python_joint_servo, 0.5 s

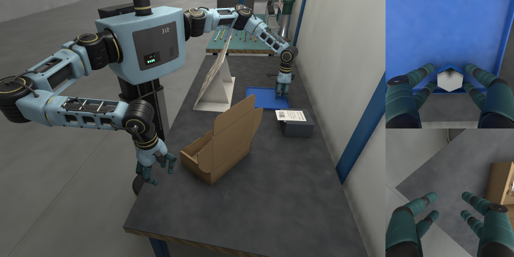R joints 78 69 -89 113 85 -79 -45, 428 -270 920, 0 9 -100, 1 100 9, 40, tips 19 -28 131, 19 28 131, -19 28 131, -19 -28 131. L joints 75 85 -104 79 95 -61 -65, 378 568 822, -1 0 -100, -54 84 0, 50, tips 19 33 131, 19 -33 131, -19 -33 131, -19 33 131. Torso joints 722. Base. Camera 844 -472 1435, -60 51 -62, 68 73 -6
right.servo_j([1.366, 1.205, -1.558, 1.979, 1.492, -1.373, -0.788])
right.gripper.move(0.040)
right.move_thumb(0.019, -0.028, 0.131)
right.move_index(0.019, 0.028, 0.131)
right.move_middle(-0.019, 0.028, 0.131)
right.move_ring(-0.019, -0.028, 0.131)
left.servo_j([1.305, 1.483, -1.823, 1.375, 1.657, -1.068, -1.127])
left.gripper.move(0.050)
left.move_thumb(0.019, 0.033, 0.131)
left.move_index(0.019, -0.033, 0.131)
left.move_middle(-0.019, -0.033, 0.131)
left.move_ring(-0.019, 0.033, 0.131)
torso.move(0.722)
base.move(0.000, 0.000, 0.000)

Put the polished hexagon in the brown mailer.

right.move_thumb(0.019, -0.029, 0.131)
left.servo_j([1.299, 1.480, -1.826, 1.372, 1.657, -1.054, -1.126])
left.gripper.move(0.024)
left.move_thumb(0.019, 0.018, 0.131)
left.move_index(0.019, -0.019, 0.131)
left.move_middle(-0.019, -0.018, 0.131)
left.move_ring(-0.019, 0.018, 0.131)
